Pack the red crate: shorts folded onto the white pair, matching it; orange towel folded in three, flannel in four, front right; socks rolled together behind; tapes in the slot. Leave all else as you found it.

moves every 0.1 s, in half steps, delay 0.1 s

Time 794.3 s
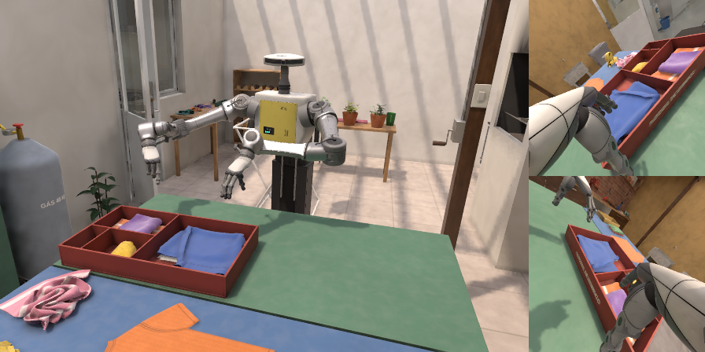C520 R382649648503599490534490407074t509490633i516612634m507547580r489544571e385618760 L472648613497600496554505584104t509510633i525387635m507387636r488386631e577607631

hold
hold
hold
hold
hold
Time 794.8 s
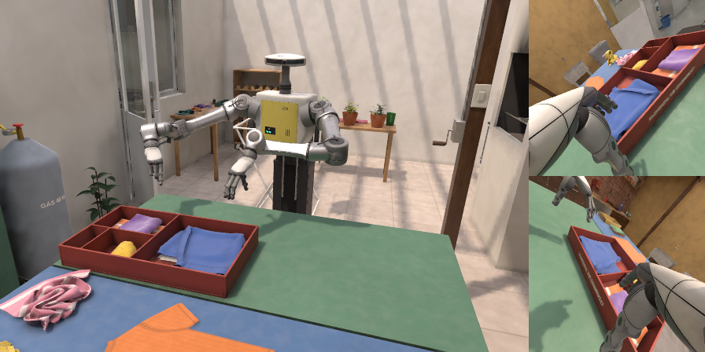C520 R383650647504599491535490407074t509490633i516612634m507547580r489544571e385618760 L472648614497600496554505584104t509510633i525387635m507387636r488386631e578607632

hold
hold
hold
hold
hold
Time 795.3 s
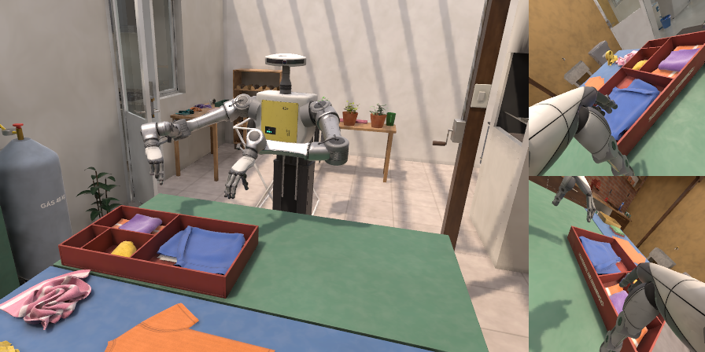C520 R383649648504599490535490407074t509490633i516612634m507547580r489544571e385618760 L473648614497600496554505584104t509510633i525387635m507387636r488386631e578607632

hold
hold
hold
hold
hold
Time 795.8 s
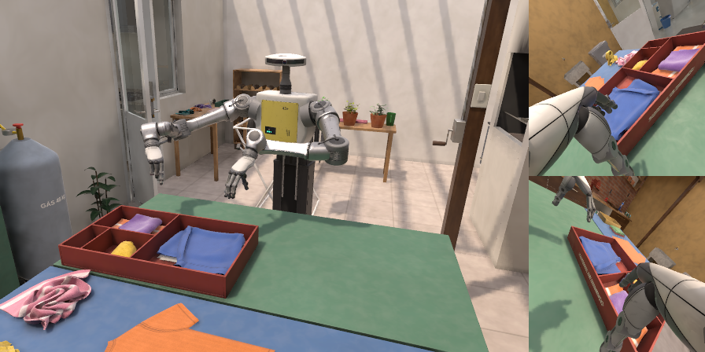C520 R383649648504599490535490407074t509490633i516612634m507547580r489544571e385618760 L473648614497600496554505584104t509510633i525387635m507387636r488386631e578607632

hold
hold
hold
hold
hold
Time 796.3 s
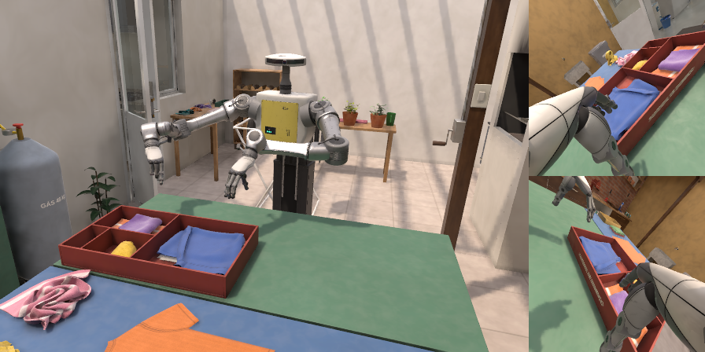C520 R383649648504599490535490407074t509490633i516612634m507547580r489544571e385618760 L473648614497600496554505584104t509510633i525387635m507387636r488386631e578607632

done
